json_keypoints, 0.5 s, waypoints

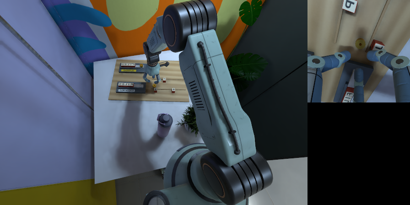R 548 93 833, -1 0 -100, -91 42 1, 33, tips 0 -25 146, 22 12 146, -21 12 146. Base. Head -12 63. Camera 31 197 1545, 44 -9 -89, -21 -98 0
{"arm": {"points": [549.6, 93.1, 952.5, 572.5, 81.7, 832.3, 524.2, 104.3, 832.7], "thumb": [0.0, -24.6, 146.2], "index": [21.5, 12.4, 146.2], "middle": [-21.2, 12.2, 146.2]}, "base": [0.0, 0.0, 0.000], "head": [-0.211, 1.102]}

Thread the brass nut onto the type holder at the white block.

{"arm": {"points": [549.2, 83.5, 940.8, 573.5, 75.7, 820.6, 522.1, 88.5, 821.0], "thumb": [0.0, -23.3, 146.1], "index": [20.8, 11.8, 146.2], "middle": [-21.3, 12.2, 146.2]}, "base": [-0.5, -0.2, 0.000], "head": [-0.212, 1.091]}
